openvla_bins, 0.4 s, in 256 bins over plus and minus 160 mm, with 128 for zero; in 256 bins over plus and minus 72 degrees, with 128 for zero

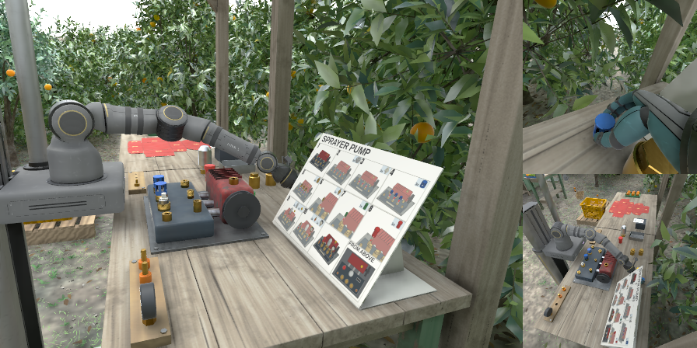R 182 93 1128, 41 69 60, 77 9 -63, 29, tips 13 18 105, 20 60 105, 5 59 106. Base. Camera 412, 3 -96 -27

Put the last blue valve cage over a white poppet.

127 110 125 128 128 128 38 129 134 126 128 124 126 128 124 127 128 128 128
